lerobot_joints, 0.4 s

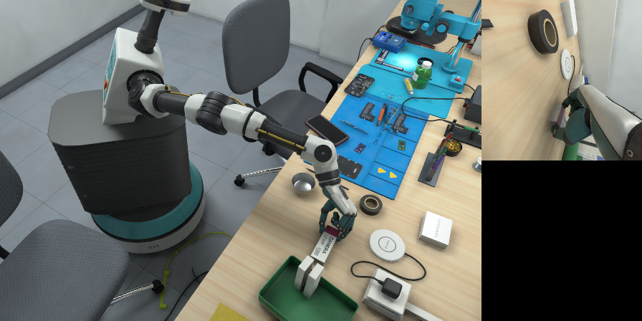R joints -27 132 35 -74 52 -167, 572 -743 15, -45 -45 -77, 71 -71 0, 20, tips 15 21 124, 15 69 125, 7 43 68, -10 41 60, -21 40 55. Torso joints 41. Camera 215 -1191 911, 15 64 -75, 97 -23 -1
{"j1.pos": -26.6, "j2.pos": 132.3, "j3.pos": 35.3, "j4.pos": -74.1, "j5.pos": 52.4, "j6.pos": -166.6, "grip.pos": 21, "thumb_x.pos": 15.1, "thumb_y.pos": 21.3, "thumb_z.pos": 123.8, "index_x.pos": 15.1, "index_y.pos": 69.5, "index_z.pos": 125.3, "middle_x.pos": 6.6, "middle_y.pos": 43.2, "middle_z.pos": 67.9, "ring_x.pos": -9.8, "ring_y.pos": 40.6, "ring_z.pos": 60.1, "little_x.pos": -21.0, "little_y.pos": 39.9, "little_z.pos": 54.9, "t1.pos": 40.9}

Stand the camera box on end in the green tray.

{"j1.pos": -22.8, "j2.pos": 132.1, "j3.pos": 37.3, "j4.pos": -76.7, "j5.pos": 54.1, "j6.pos": -166.0, "grip.pos": 5, "thumb_x.pos": 15.2, "thumb_y.pos": 32.4, "thumb_z.pos": 122.7, "index_x.pos": 16.9, "index_y.pos": 58.4, "index_z.pos": 122.6, "middle_x.pos": 6.6, "middle_y.pos": 43.2, "middle_z.pos": 63.9, "ring_x.pos": -9.7, "ring_y.pos": 41.5, "ring_z.pos": 57.2, "little_x.pos": -21.2, "little_y.pos": 40.7, "little_z.pos": 52.2, "t1.pos": 41.0}
